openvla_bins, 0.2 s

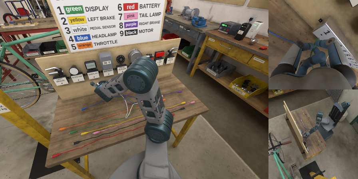R -205 28 838, -21 8 98, 95 -21 22, 2, tips 0 -9 156, 22 0 157, 0 13 157, 23 0 98. Base. Head -27 43. Camera 671, 0 -73 -69

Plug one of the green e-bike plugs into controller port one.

128 128 128 128 129 127 0 128 128 128 128 128 128 128 128 128 128 128 128 128 128 128 128 128
